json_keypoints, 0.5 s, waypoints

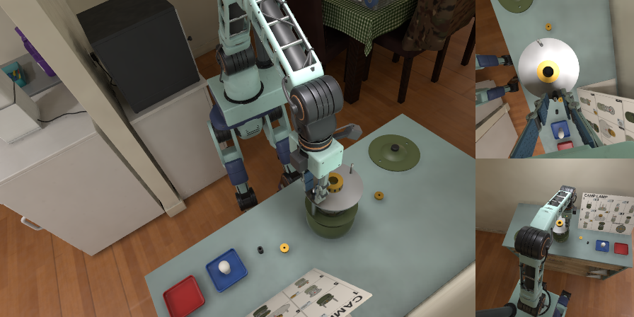R 550 -4 1085, 0 -1 -100, 98 18 0, 30. Base. Camera 878 -192 1706, -63 7 -77, 34 92 -20
{"arm": {"points": [549.8, -3.3, 1204.7, 525.6, -8.8, 1084.6, 575.1, 0.2, 1084.8]}, "base": [0.0, 0.0, 0.000]}

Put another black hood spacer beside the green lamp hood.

{"arm": {"points": [549.8, -3.7, 1194.3, 525.9, -9.2, 1074.2, 575.5, -0.2, 1074.4]}, "base": [-0.1, 0.2, 0.000]}
